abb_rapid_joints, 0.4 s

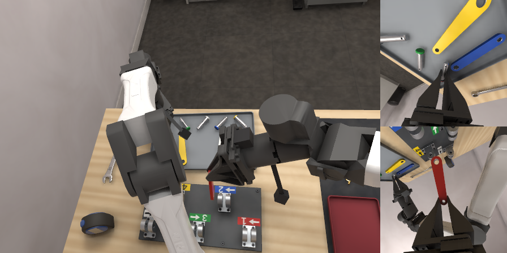R joints 62 31 77 6 64 5, 275 264 183, 0 94 -35, -96 10 25, 16. L joints -15 40 73 57 93 19, 486 407 21, 16 10 -98, -56 83 -1, 9. Camera 82 224 720, 49 14 -86, 0 -99 -16
T_ROB_R: MoveAbsJ [61.7,31.2,76.5,5.5,63.9,4.9], vmax, fine, tool0;
T_ROB_R: g_MoveTo 15.6;
T_ROB_L: MoveAbsJ [-14.7,39.6,73.0,57.3,93.0,18.9], vmax, fine, tool0;
T_ROB_L: g_MoveTo 9.1;

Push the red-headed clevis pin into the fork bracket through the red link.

T_ROB_R: MoveAbsJ [61.2,31.3,75.6,6.6,63.1,4.5], vmax, fine, tool0;
T_ROB_R: g_MoveTo 12.6;
T_ROB_L: MoveAbsJ [-26.4,9.3,106.2,44.7,84.6,26.8], vmax, fine, tool0;
T_ROB_L: g_MoveTo 4.0;
